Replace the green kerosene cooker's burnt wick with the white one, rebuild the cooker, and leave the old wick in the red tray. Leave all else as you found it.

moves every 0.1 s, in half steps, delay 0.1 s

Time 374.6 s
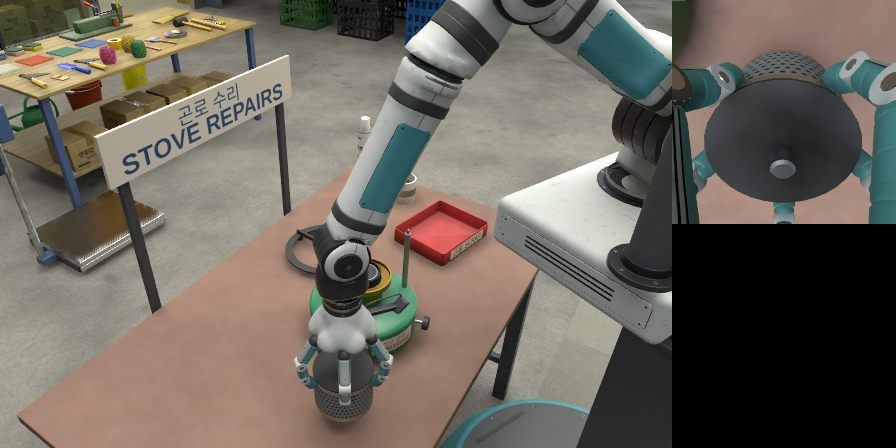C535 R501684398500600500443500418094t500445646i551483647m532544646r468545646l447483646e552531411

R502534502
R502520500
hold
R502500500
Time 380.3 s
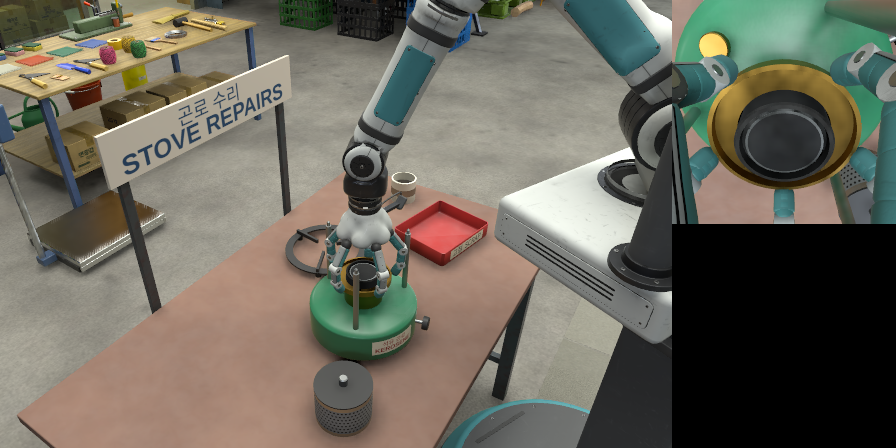C535 R511673452500600500480500402106t500439646i558481646m536550646r464550646l442481646e561521442

Rt500513499i475508496m484478496r516478496l525508496
hold
Rm485480496r515481496
R504498500i476509496
R504486500
R502468500
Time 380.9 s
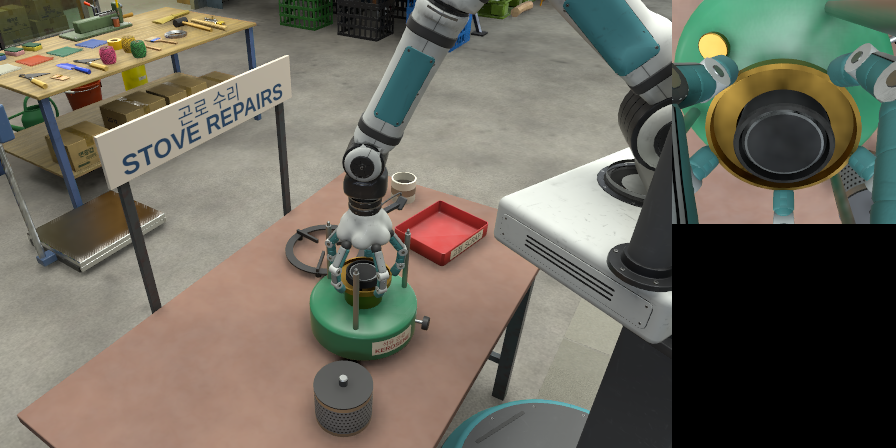C535 R511673452500600500480500402103t500440647i556481646m535547646r465548646l444481646e561521442

R502440500
R502416500
R502398498
R500392498500502500500
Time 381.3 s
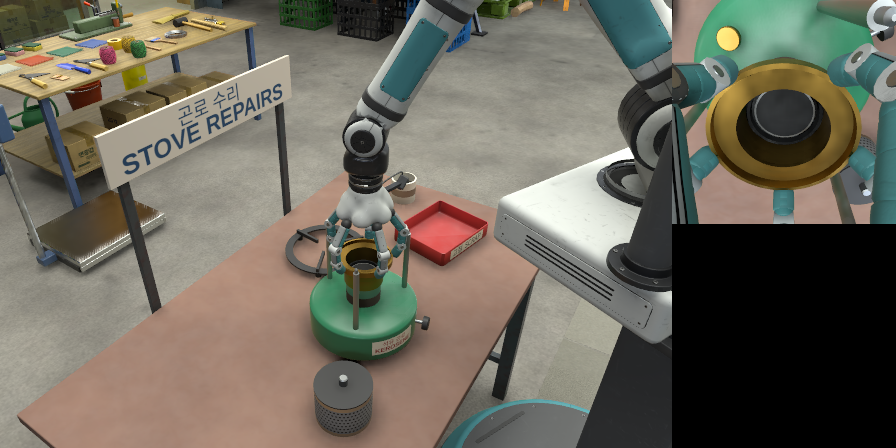C535 R511656452500600500480500402103t500440647i556481646m535547646r465548646l444481646e572512439

R490392499500506500500
R478396497500510500500
R458410494500512500500
R439428492500512500500
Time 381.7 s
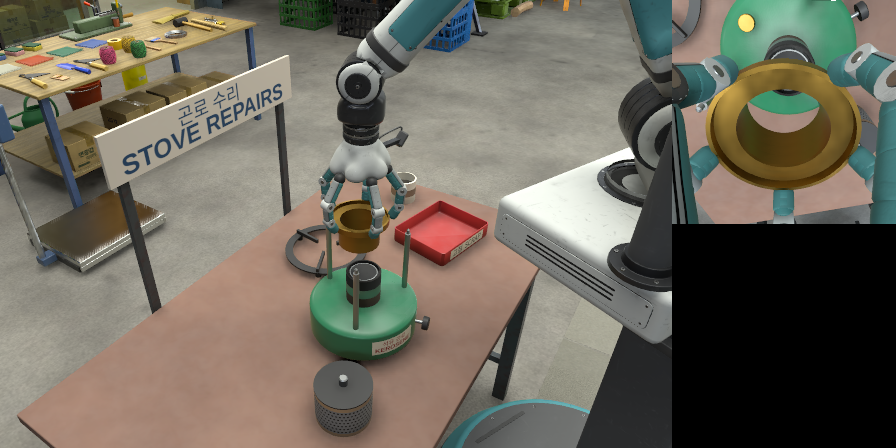C535 R508636452499600501475500403103t500440647i556481646m535547646r465548646l444481646e582506437

R421456489498514498500
R409482487498516500500
R405512488500516500500
R407534487500516500500
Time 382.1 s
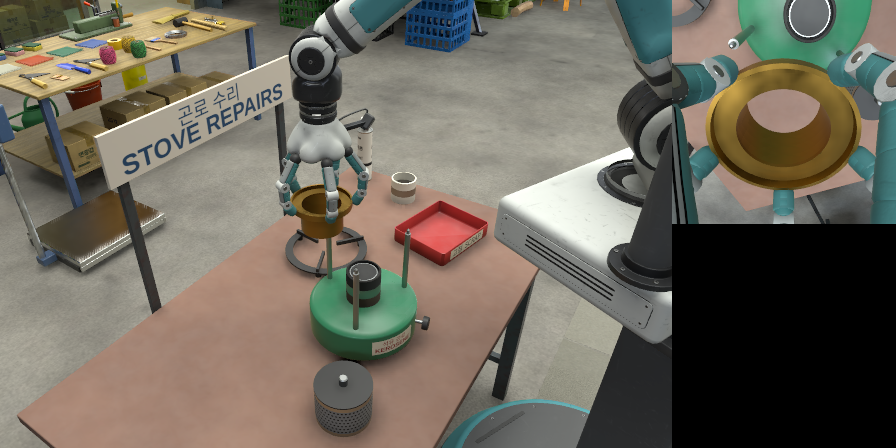C535 R487630449500600500463500407103t500440647i556481646m535547646r465548646l444481646e572512436

R415554489500518502500
R423566490500518502500
R433578492500516502500
R443586491500516502500
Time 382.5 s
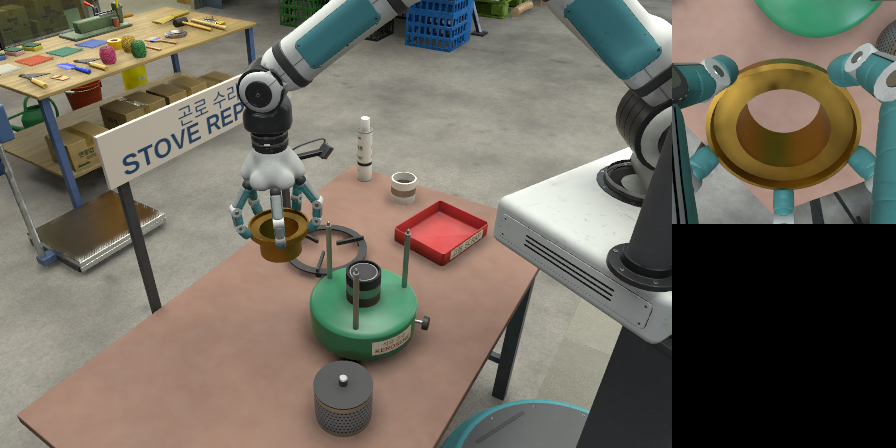C535 R471642447501600500452500412103t500440647i556481646m535547646r465548646l444481646e559522437

R453592493500516502500
R462596494500516502500
R472600496500516502500
R478602497500514504500
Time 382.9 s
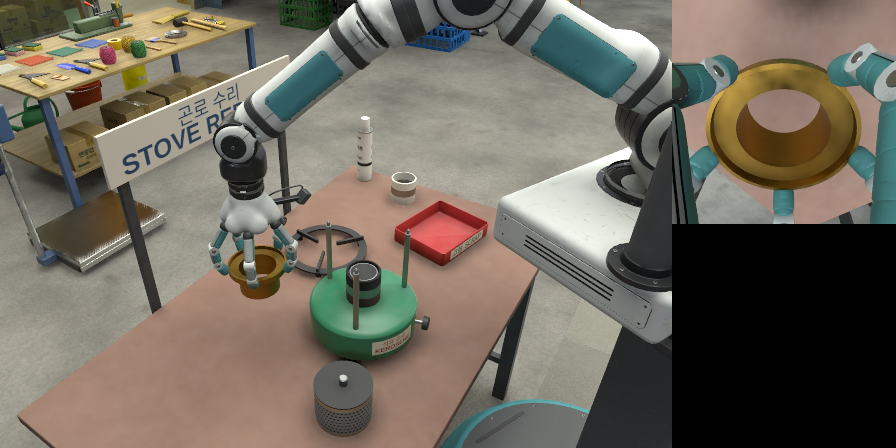C535 R460663445501600500442501419103t500440647i556481646m535547646r465548646l444481646e545539437

R486602497500512504500
R494598498500510502500
R498580500500506502500
R502558500500504502500
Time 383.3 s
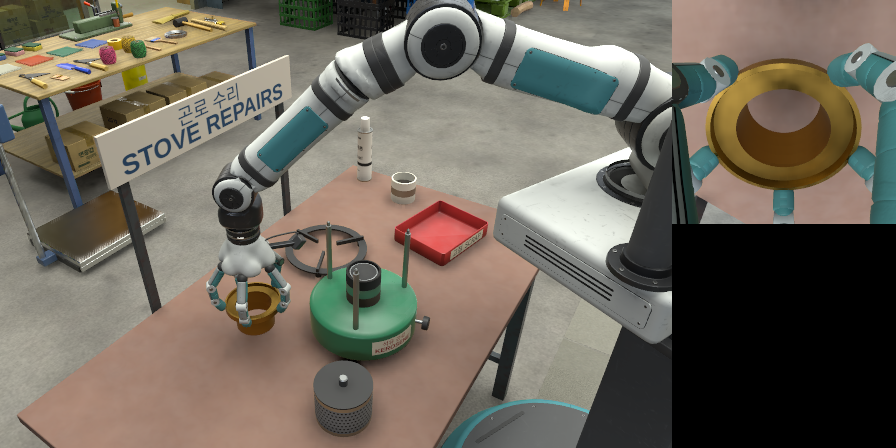C535 R457687445500600500435500424103t500440647i556481646m535547646r465548646l444481646e536559437

R502536500i477510496m485481496r516481496
R504522500
R502508500
hold
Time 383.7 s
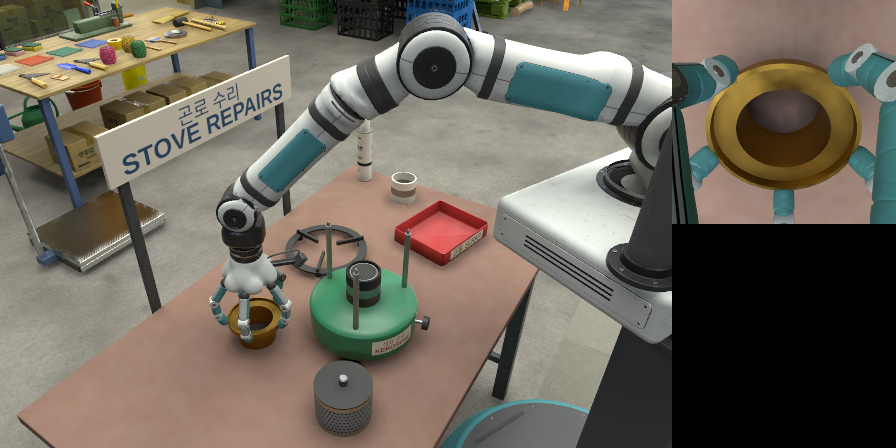C535 R457693445500600500434500425103t500440646i556481646m535548646r465548646l444481646e535563437

hold
R504502500
R504504500
hold
R504504500
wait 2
R506502500t500510500i482508498m488485498r512486498l518507498
R506500500t500503500i494503500m496495500r504495500l506502500
R504498500t500499500i501500500m500501500r500501500l500499500
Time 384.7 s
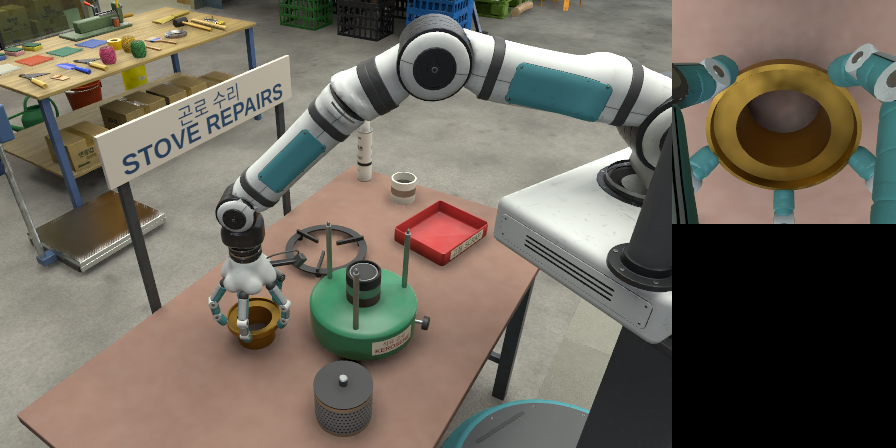C535 R457693445500600500434500425103t500440646i556481646m535548646r465548646l444481646e535563437

R504498500500500500500l499500500
Rt500499500m501500500r500501500
Rt500499500i501500500m501500500l499500500
Rt500497500i502499500m502502500r499502500l498499500
R502492500t500494500i507498500m504506500r496505500l493498500
R502480500t500494500i507498500m504506500r495506500
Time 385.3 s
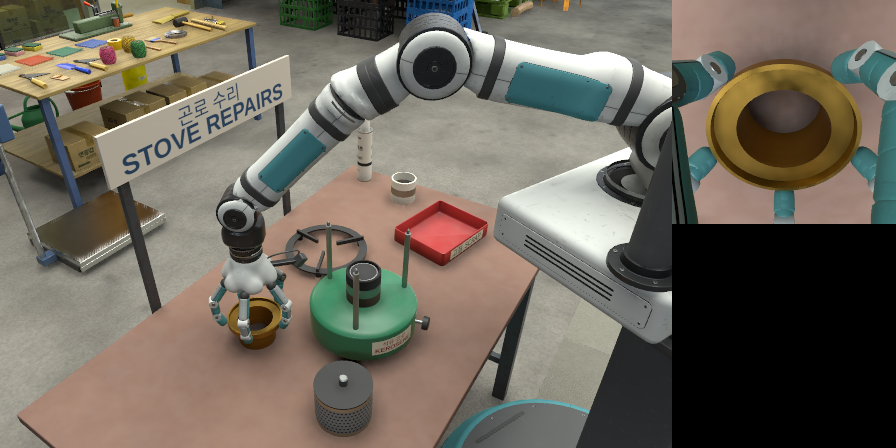C535 R457693445500600500434500425110t500436647i559480646m537550647r463551647l440480647e535563437

R502464500i505499500r497504500
R502440500500496500500m501502500
R506420500500492500500
R510404499500488500500
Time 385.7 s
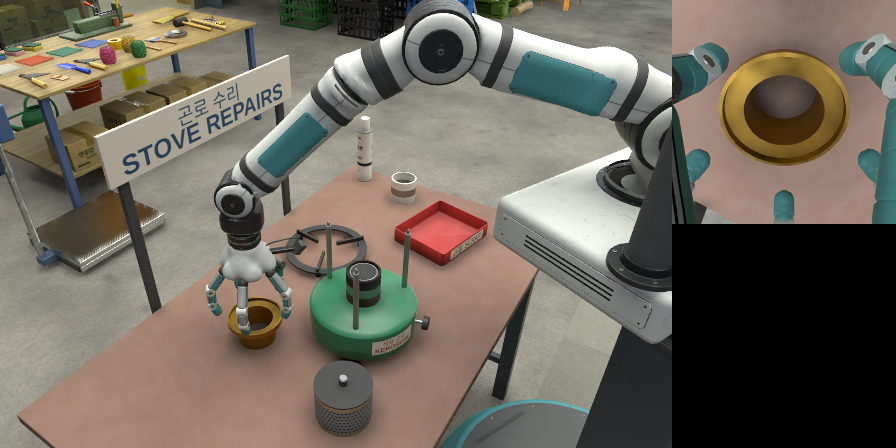C535 R457683445500600500436500423121t500431647i565479646m541555647r460555647l435479647e536558437

R518400501500484500500
R526400502500482500500
R536404504500480498500
R548408505500478498500
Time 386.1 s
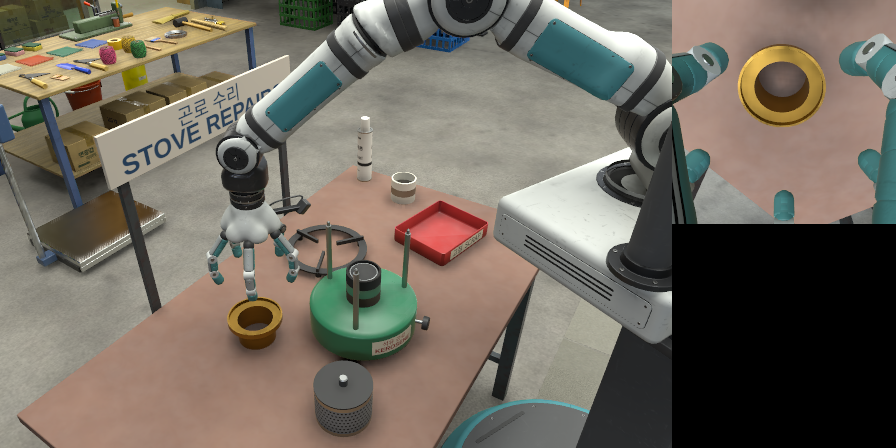C535 R461662445499600500446500416121t500431647i565479646m541556647r460555647l435478647e544542437

R558416507500478500500
R573428508500478500500
R583442509500478498500
R591456513500480498500
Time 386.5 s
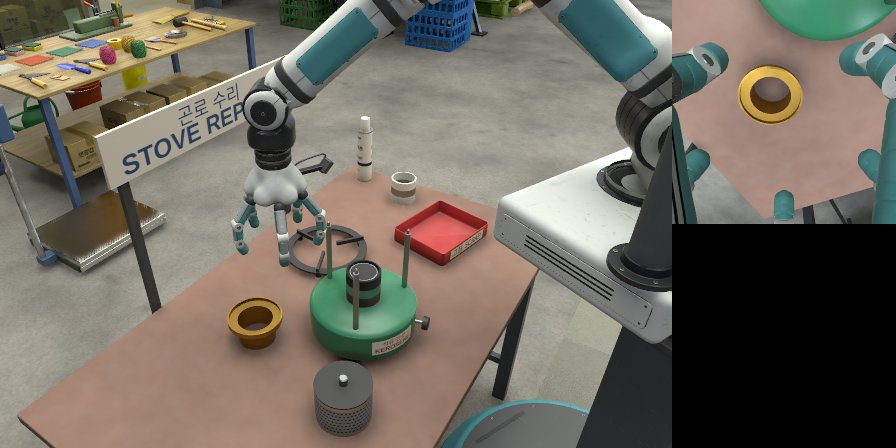C535 R475645447499600500461500408121t500431647i565479646m541556647r460555647l435478647e556525437

R597470512500480498500
R601486512500480500500
R601500512500484500500
R595510512500488498500
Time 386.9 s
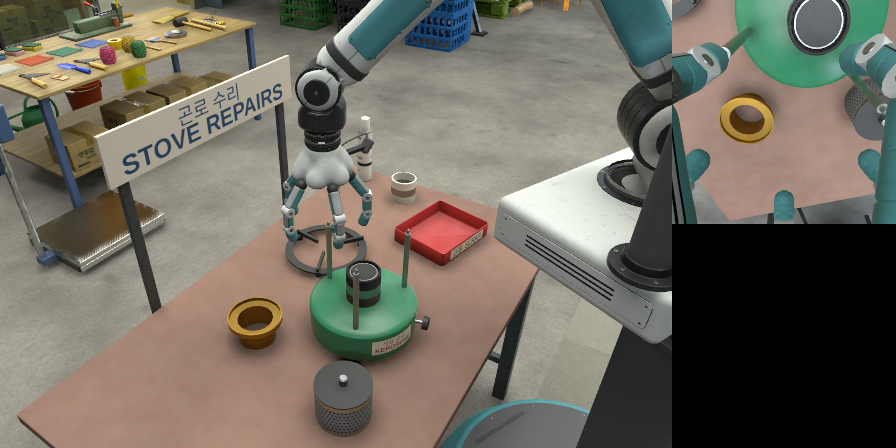C535 R499641450499600500476499403121t500431647i565479646m541556647r460555647l435478647e575510437

R583518509500490498500
R556522507
R530522504
R512512501
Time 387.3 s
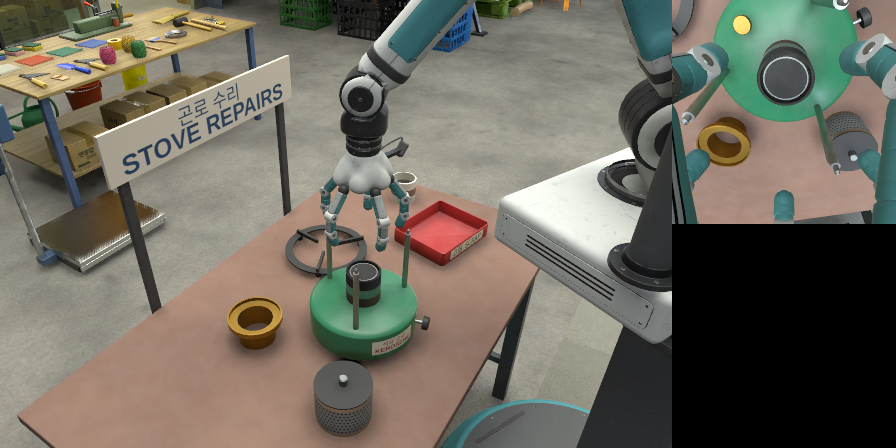C535 R511645452499600500480499402121t500431647i565479646m541556647r460555647l435478647e580507438

hold
R502498500
R502498500
R502502500t500503500i498501500m499499500r501499500l502501500
R502516500t500507500i495502500m497496500r503496500l505502500
R502534500t500510500i491503500m495493500r505493500l508503500
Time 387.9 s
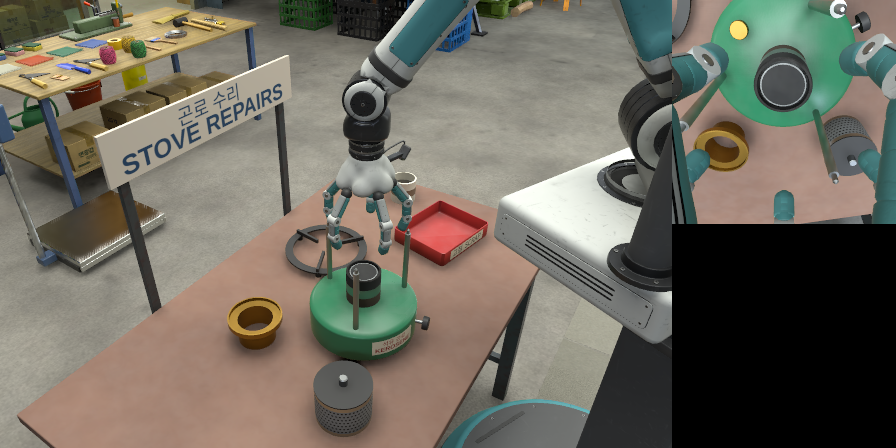C535 R511647452500600500480500402120t500433647i564479646m540555647r460555647l436479646e578508438

R502558500500498500500t500510500i490503500m494491500r506491500l510503500
R502576500i489503500m493491500r507491500l511504500
R502586500t500504500i489504500m493491500r507491500l511504500
R502584500t500504500i489504500m493491500r507491500l511504500
